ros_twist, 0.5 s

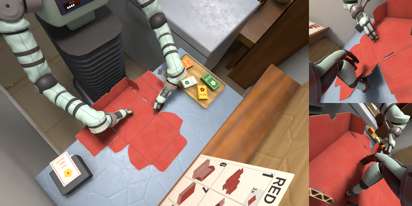R 479 -129 13, 2 2 -100, 9 100 2, 81, tips 13 -9 103, 18 89 104, 3 90 105. L 544 52 31, 7 -17 -98, -35 92 -18, 29, tips 13 -11 91, 13 -68 91, 5 -37 62. Base. Camera 727 -235 903, -22 30 -93, 65 75 9

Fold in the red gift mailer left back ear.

right_twist: {linear: {x: 0.000, y: 0.000, z: 0.000}, angular: {x: 0.00, y: 0.00, z: 0.00}}
right_gripper: {position: 0.071}
right_thumb: {thumb_x: 0.000, thumb_y: 0.000, thumb_z: 0.000}
right_index: {index_x: 0.000, index_y: 0.000, index_z: 0.000}
right_middle: {middle_x: 0.000, middle_y: 0.000, middle_z: 0.000}
left_twist: {linear: {x: 0.013, y: -0.119, z: 0.016}, angular: {x: 0.25, y: 0.10, z: 0.00}}
left_gripper: {position: 0.029}
left_thumb: {thumb_x: 0.000, thumb_y: 0.000, thumb_z: 0.000}
left_index: {index_x: 0.000, index_y: 0.000, index_z: 0.000}
left_middle: {middle_x: 0.000, middle_y: 0.000, middle_z: 0.000}
cmd_vel: {linear: {x: 0.000, y: 0.000}, angular: {z: 0.000}}
